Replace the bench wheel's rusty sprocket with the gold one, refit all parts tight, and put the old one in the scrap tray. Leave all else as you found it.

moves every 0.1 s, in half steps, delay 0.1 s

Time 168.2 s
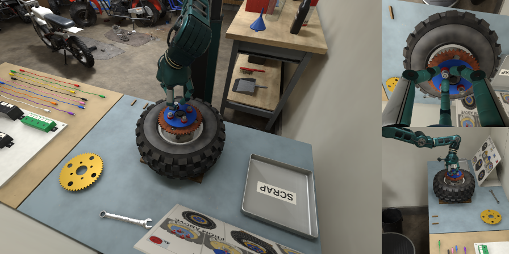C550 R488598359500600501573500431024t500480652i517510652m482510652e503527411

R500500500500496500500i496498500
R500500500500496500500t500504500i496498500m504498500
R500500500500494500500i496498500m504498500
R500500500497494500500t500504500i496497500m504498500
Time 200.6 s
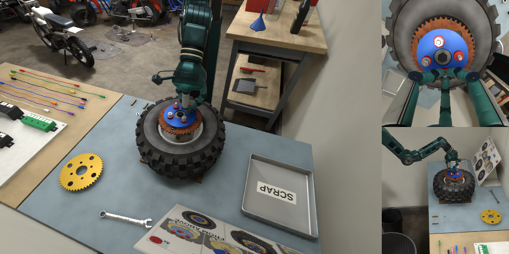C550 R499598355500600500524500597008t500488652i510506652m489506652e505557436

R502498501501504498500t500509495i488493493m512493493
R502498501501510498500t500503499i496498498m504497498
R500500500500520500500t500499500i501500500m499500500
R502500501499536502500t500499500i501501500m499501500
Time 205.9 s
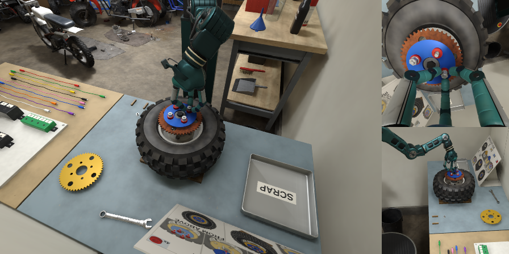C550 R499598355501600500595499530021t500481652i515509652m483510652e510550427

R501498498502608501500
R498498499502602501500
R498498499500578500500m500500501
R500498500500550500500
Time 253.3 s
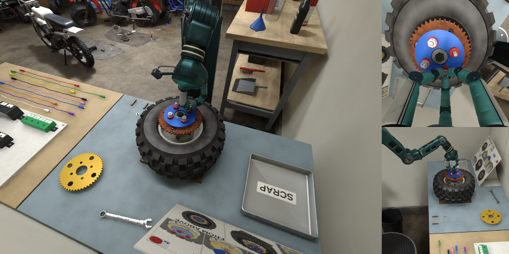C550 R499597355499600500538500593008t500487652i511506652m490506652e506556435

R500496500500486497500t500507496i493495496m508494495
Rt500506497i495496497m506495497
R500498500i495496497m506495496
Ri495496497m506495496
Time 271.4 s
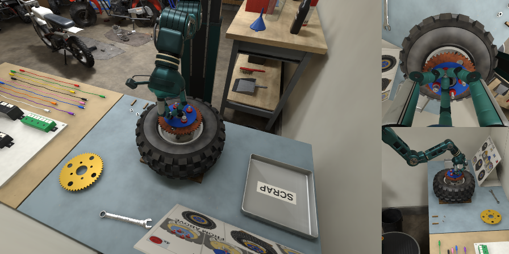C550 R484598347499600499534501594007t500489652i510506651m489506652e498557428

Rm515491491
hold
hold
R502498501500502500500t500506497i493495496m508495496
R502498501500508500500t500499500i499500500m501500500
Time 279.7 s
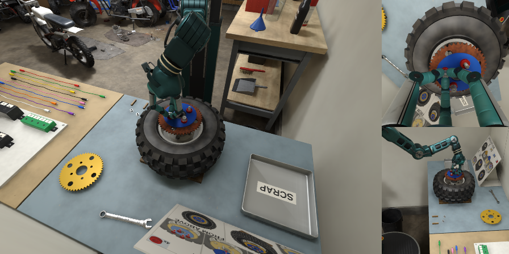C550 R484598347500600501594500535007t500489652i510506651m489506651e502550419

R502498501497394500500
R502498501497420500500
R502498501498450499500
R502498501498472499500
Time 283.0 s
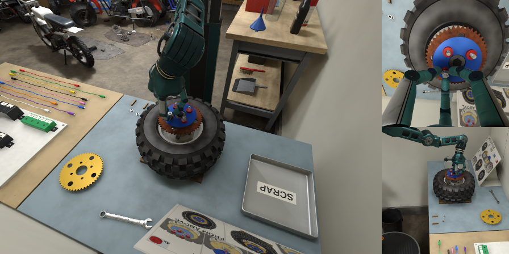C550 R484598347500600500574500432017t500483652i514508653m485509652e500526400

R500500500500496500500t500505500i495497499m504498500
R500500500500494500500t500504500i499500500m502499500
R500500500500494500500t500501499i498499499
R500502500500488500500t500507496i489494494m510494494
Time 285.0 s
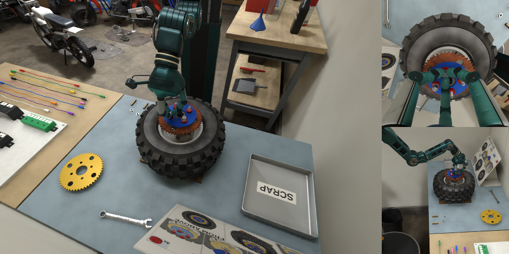C550 R484598347500600499533500594007t500488651i510506652m490506651e498557428

R502498501500510500500t500505498i494496497m506497497
R500498500500520500500t500499500i501500500m499500500
R502500501500536500500t500499500
R502500501501566498500t500498500i501501500m499501500
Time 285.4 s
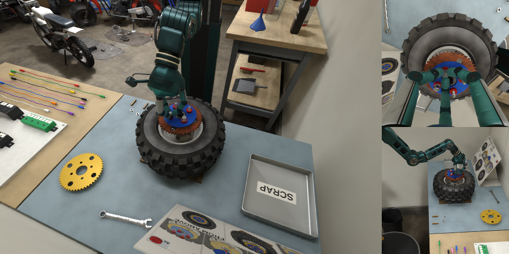C550 R484598347500600499544501590011t500486652i511507652m488507652e499556428

R500500500501592498500t500498499i502501499m498501499
R501500498502604501500t500496500i505503500m496502500
R501500498502606501500t500496500m496503500
R501500498500606500500
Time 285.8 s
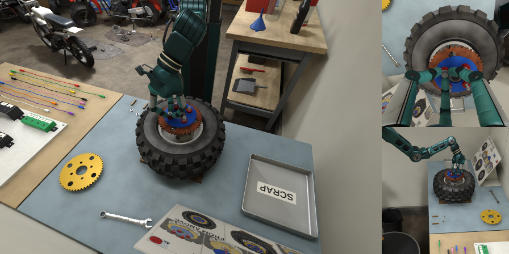C550 R484598347501600500591500541018t500482652i514508652m485508651e502552421

R500500500500608500500m498501501
R498498499502606501500i501501500
R498498499502600501500
R498498499500578500500
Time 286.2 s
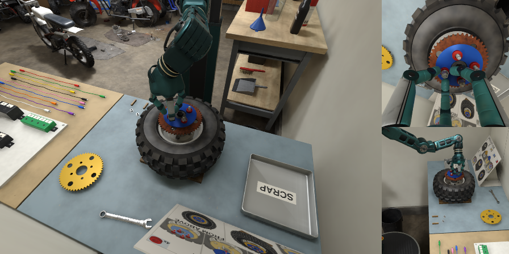C550 R484598347500600500593500462023t500480652i517510652m483510652e503539409

R500498500500550500500
R499500502500528500500
R499500502500514500500
R500500500501506498500
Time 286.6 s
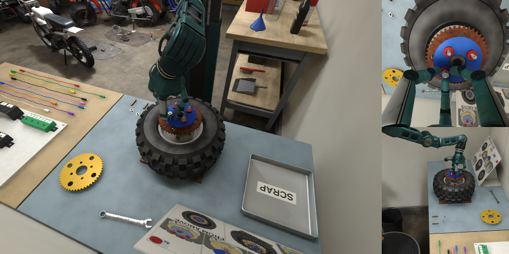C550 R484598347499600499574500433023t500480652i517510652m483510653e501528401

hold
R500500500
hold
hold
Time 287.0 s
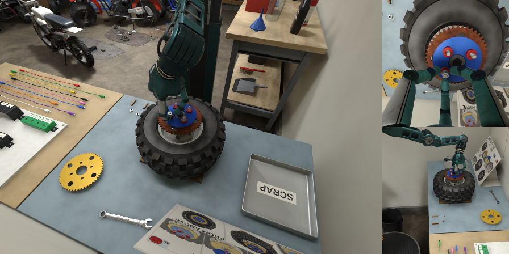C550 R484598347500600500573500432023t500480652i517510652m483510653e500525400

R500500500499498502500t500502500i498499500m503499500
R500500500499496502500t500504500i496498500m504497500
R500500500500496500500t500504500m505497500
R500500500501496498500t500504500i496498500m505497500
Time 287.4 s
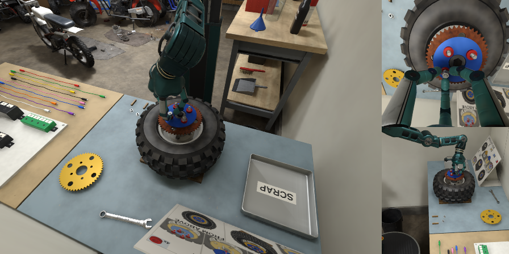C550 R484598347499600500574500433018t500483652i515509652m485508653e500527400

R500500500500494500500t500504500i496498500m505497500
R500500500500494500500t500504500i496498500m501500499
R502500501500488500500t500501500i499500500m502499499
R500500500500474500500t500506497i491495495m512493494
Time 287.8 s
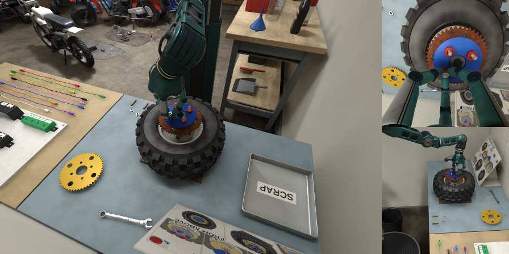C550 R484598347500600500577500436012t500486653i512507653m487507653e501528401

R501500498500440500500t500512493i484491490m519489489
R501500498500408500500t500513493i483490489m519489488
R502500501500394500500t500513492i483490489m518490488
R500500503499392502500t500515492i481489488m519489487
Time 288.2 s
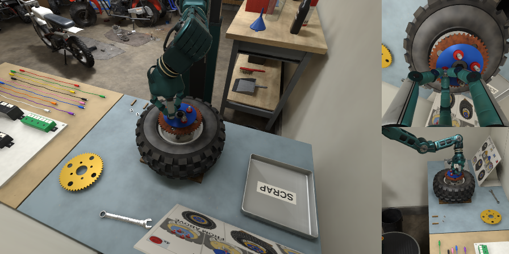C550 R484598347500600500599500484008t500487652i511506652m490506652e503539409

R500500503499392502500t500517491i479488486m521488485
R500500503500390500500t500517490i479487485m523487484
R500500503500390500500
R499500502498396499500
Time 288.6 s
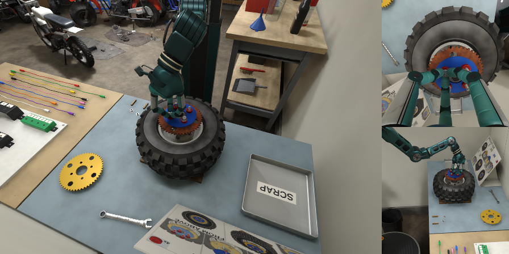C550 R484598347500600500578500562007t500487652i510506651m490506652e502552422

R499498502498420499500
R499498502498450499500
R500500500500472500500
R500498500500486500500
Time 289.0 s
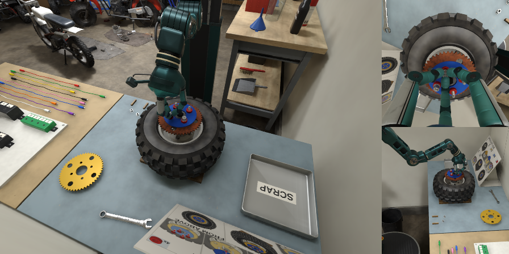C550 R484598347500600500537501593007t500488651i510506651m490506652e499556428

Rt500515492i482489488m519488487
Rt500512494i486491491m515490490
Ri486491491m515490490
Ri486491491m516490490
Ri485491490m515490490
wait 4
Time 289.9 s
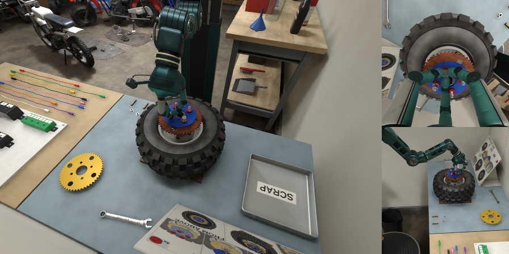C550 R484598347500600500533501594008t500487652i511506652m490506652e498557428

R500498500500502500500t500506497i492495496m508495496
R500498500500508500500t500499500i499500500m501500500
R500498500500520500500i501500500m499500500
R500498500500536500500t500499500i501501500m499501500
R500500500501566498500t500498500i502501499m499501499
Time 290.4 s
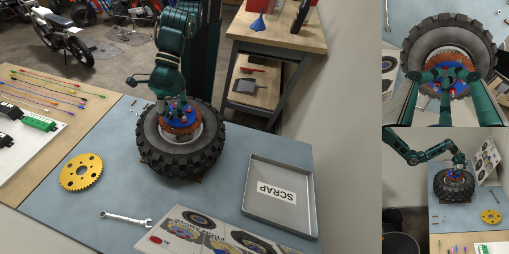C550 R484598347500600499540501592011t500486652i512507652m488507653e499556427

R500500500501594498500t500497499i502501499m498501499
R500500500500604500500t500494500i504502500m494503499
R500500500499606502500i504502501
R501500498502606501500t500498501m496502500
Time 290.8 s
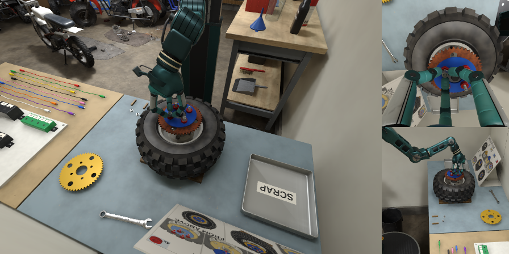C550 R484598347501600500587500550017t500482652i514508652m486508652e502552421

R501500498502606501500
R500500497500608500500
R498498499500602500500
R497498500500578500500
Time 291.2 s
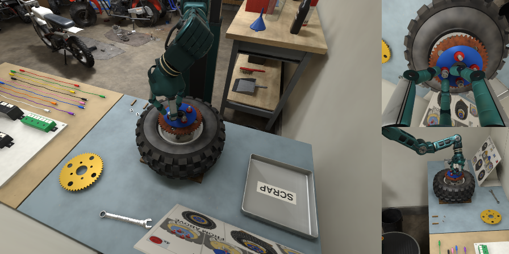C550 R484598347500600499596500471023t500480652i517510652m482510652e503539409

R499498502500550500500
R502500501501528498500
R502500501501514498500
hold
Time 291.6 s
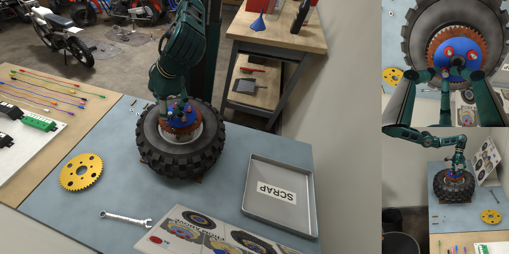C550 R484598347500600500575500433023t500480653i517510652m482510652e501527401

hold
R498500499500500500500
hold
hold
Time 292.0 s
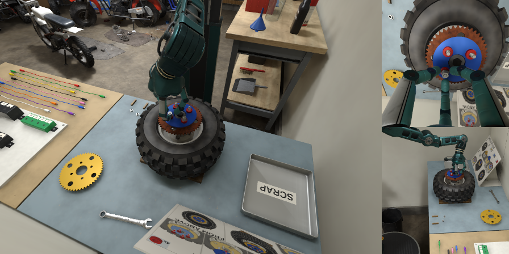C550 R484598347500600500573500432023t500480653i517510652m482510652e500526400

R500500500500498500500t500503500i498499500m502499500
R502500501500496500500t500505500i496498500m503498500
R502500501500494500500t500505500i496498500
Rt500505500i496497500m504498500
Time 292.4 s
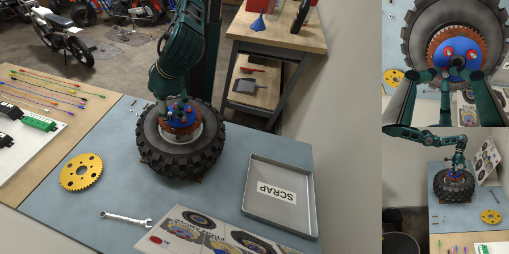C550 R484597347500600500574500433019t500483653i515509653m483510652e500526400

R500500500500496500500t500505500i496497500m504498500
R500500500500494500500t500505500i495497500m504498500
R500500500500488500500t500500499i500500499m501499500
R501500498500474500500t500508496i490494494m508495495
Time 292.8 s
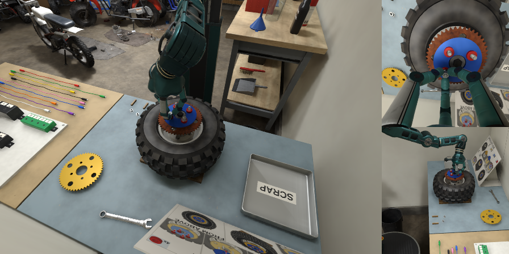C550 R484597348500600500577500436011t500487653i512507653m487508653e501528401

R501502498500440500500t500515492i482489488m517490489
R501500498498408499500t500518490i479488486m520489487
R501498498497394500500t500515492i482490489m516491491
R501500498499390502500t500516491i481489487m517490489
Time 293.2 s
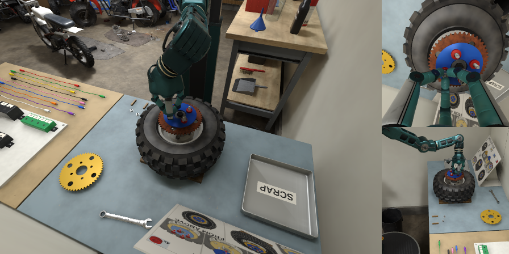C550 R484598347501600500596499473008t500488652i510506652m489506651e502539409

R501500498499390502500t500518490i479487485m520489487
R502500501500392500500t500519489i478487484m521488486
R502500501500392500500
R502500501498396499500i478487484m520488486
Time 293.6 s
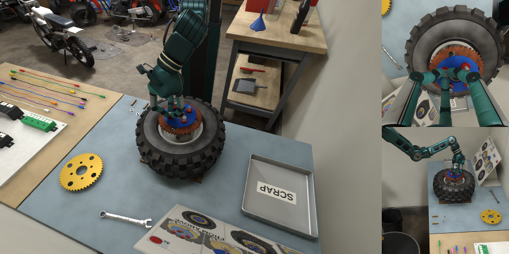C550 R484598347500600500585500553007t500488652i510506652m489506651e502552421

R502498501497420500500
R502498501499450502500
R502500501500472500500
R502500501500486497500t500517491i481488487m517490489
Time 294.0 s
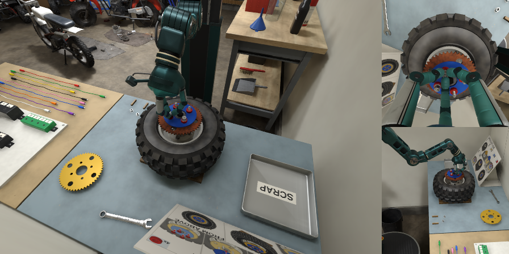C550 R484598347499600500539501592007t500489652i510506652m489506651e499556427

R502498501t500513493i485490490m513492492
R502498501500498500500t500514492i483489489m515491491
Rt500517491i481488487m517490489
Rt500515492i483489489m515490490
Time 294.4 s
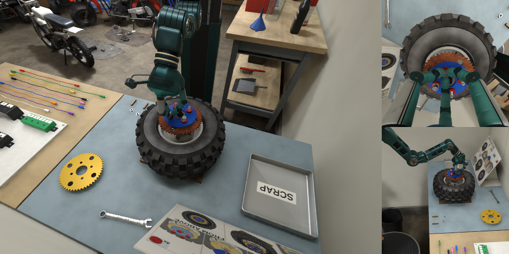C550 R484598347500600499532501595008t500488652i510506652m489506651e498557428

R502500501500502500500t500510495i488492493m510493494
R502498501500504500500t500504498i496497498m504498498
R502498501500510500500t500499500i501500500m499500500
R502498501500522500500t500499500
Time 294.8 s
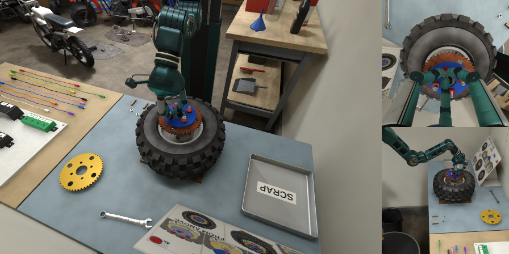C550 R484598347500600499534501594009t500488652i510506652m488507652e498557428

R502500501501536498500t500499500i501501500m499501500
R502500501501564498500t500498499i502501499m498501499
R500500500500592500500t500495499i505503499m495503500
R500500500502604501500t500494499i505503500m496502501
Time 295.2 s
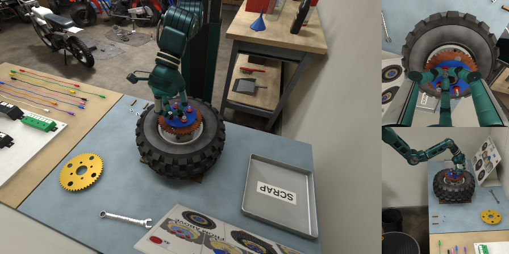C550 R484597348501600500560500580013t500485653i512507652m487507651e500555426

R501500498502608501500
R500500497500608500500t500499501
R500498497500606500500
R498498499502606501500t500501500m499500500
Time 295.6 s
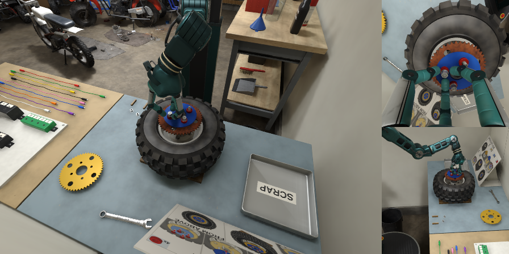C550 R484598347501600499599499511023t500479652i517510652m483510652e503547415

R498498499502602501500
R500498500500578500500
R499498502500550500500
R499500502500528500500
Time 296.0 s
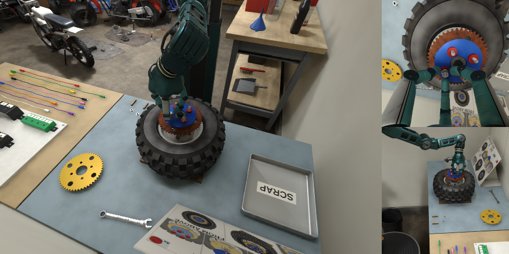C550 R484597347500600500582500443023t500480652i517510652m483510652e501531403

R500500500500514500500
hold
hold
hold
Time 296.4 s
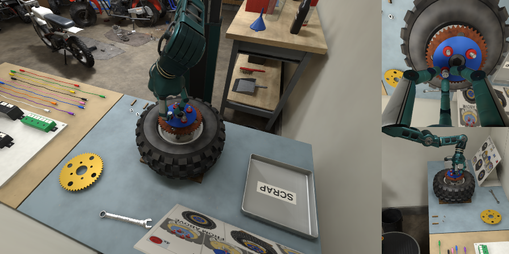C550 R484597347499600499573500432023t500480652i517510652m483510652e500526400

hold
hold
hold
R500502500
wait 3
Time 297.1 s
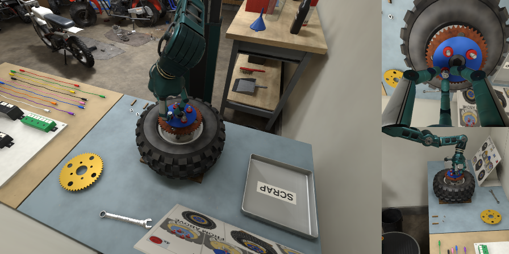C550 R484598347500600500573500432023t500480652i517510652m483510652e500526400

R500498500500498500500t500504500i496498500m504498500
R500498500500496500500
R502500501500496500500t500504500i496498500m504498500
R502500501501496498500t500504500i496498500m504498500
R500500500500496500500t500504500i496498500m504498500
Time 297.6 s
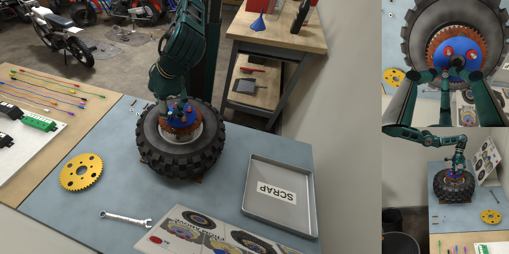C550 R484598347500600500575500433016t500484652i514508652m486508652e501527400

R498500499500494500500t500504500i496498500m500500499
R500500500500488500500t500503499i496498498m504497498
R500500500500474500500t500510495i487493492m514492492
R500502500500440500500t500513492i483490488m519489489
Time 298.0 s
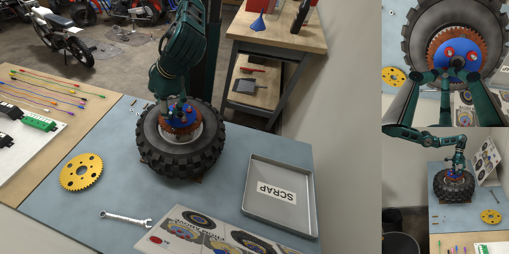C550 R484597347500600500578500438012t500487653i512507653m487508652e501529401

R500500500500408500500m517490490
R500500500498394499500t500513492i483490489m517490489
R500500500497392500500t500515492i481489488m519489488
R500498500499392502500t500517491i479488486m521488486
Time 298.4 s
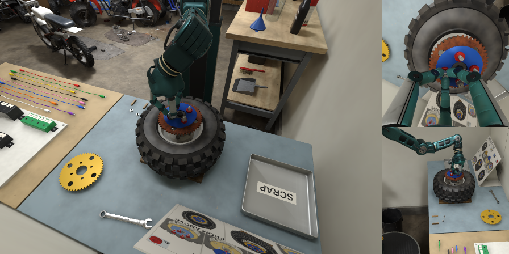C550 R484598347501600500600499494008t500488652i510506651m489506652e503543412

R500500500499390502500t500517490i478487485m522487485
R500500500500390500500
R502498501500396500500m521488485
R500500500499422502500
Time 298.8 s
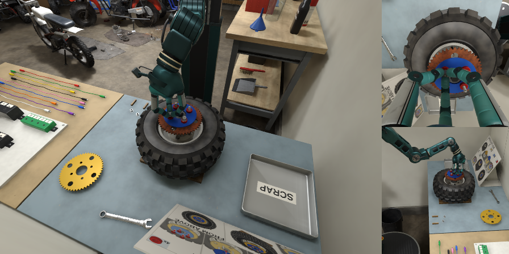C550 R484598347500600500571499570007t500488651i510506652m490506652e501554424

R500500500497450500500
R500498500498472499500
R500498500500486500500
hold
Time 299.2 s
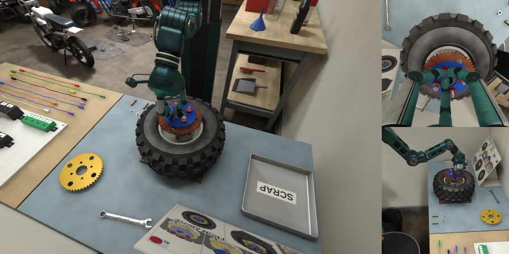C550 R484598347500600499535501594007t500488651i510506652m490506651e498556428

hold
R500498500500504500500t500513493i483490489m516490490
R500498500500510500500t500505498i494496497m506497497
R500498500500520500500t500499500i501500500m499500500
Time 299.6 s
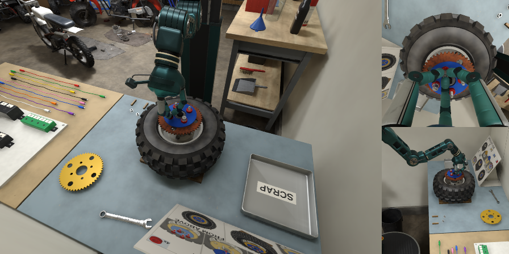C550 R484598347500600500534500594007t500488651i510506652m490506652e498556428

R500500500500536500500t500499500i501501500
R502500501501566498500t500498499i501501499m499501499
R502500501501592498500t500498499i501501499m499501499
R501500498500604500500t500496500i504503500m496502500
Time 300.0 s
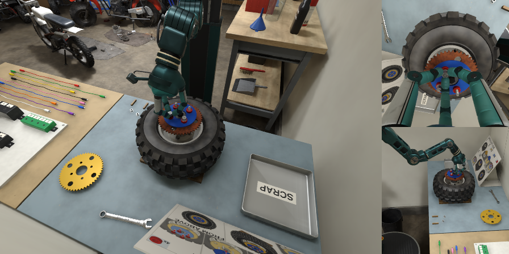C550 R484597347501600500561500579012t500485652i512507652m488507652e500555426

R501500498502606501500t500495501i505503501m495503501
R500500500502606501500
R500500500500606500500t500498500
R498500499500608500500
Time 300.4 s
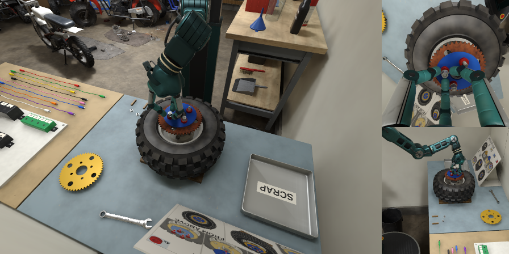C550 R484598347501600500599499512022t500480652i516509652m483510652e503547415

R498498499502602501500
R500498500502578501500
R500498500500550500500
R500500500500528500500
